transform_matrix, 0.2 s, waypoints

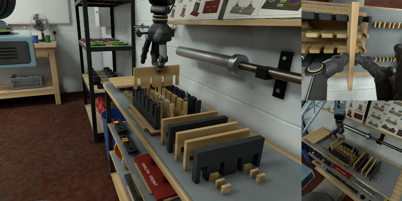R 643 18 218, 2 12 -99, 11 99 12, 5, tips 0 -16 175, 30 100 175, 0 13 177, -30 99 175. Camera 180 -799 389, 44 83 -33, 89 -47 1
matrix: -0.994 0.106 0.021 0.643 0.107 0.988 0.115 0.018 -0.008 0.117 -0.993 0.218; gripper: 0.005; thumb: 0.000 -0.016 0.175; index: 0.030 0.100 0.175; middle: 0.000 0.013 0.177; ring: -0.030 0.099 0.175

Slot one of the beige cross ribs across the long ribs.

matrix: -0.994 0.106 0.012 0.642 0.107 0.989 0.099 0.017 -0.001 0.099 -0.995 0.207; gripper: 0.000; thumb: 0.000 0.012 0.160; middle: 0.000 -0.028 0.152
